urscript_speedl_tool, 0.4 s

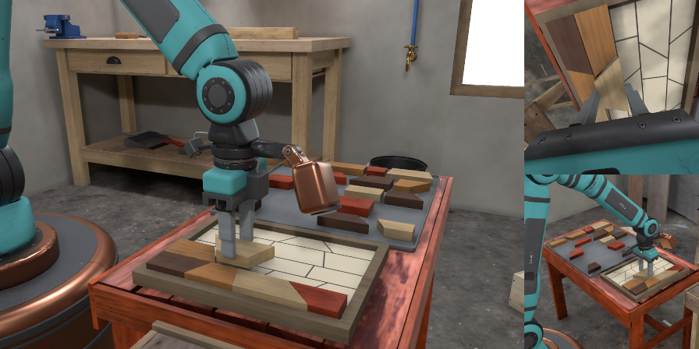R -38 304 625, 0 100 0, 43 0 90, 46. Camera 926, 0 30 95, 100 1 0

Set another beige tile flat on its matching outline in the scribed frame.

speedl(in_tool([0.005, -0.006, 0.028, 0.00, 0.00, 0.00]), a=5)
rq_move(171)
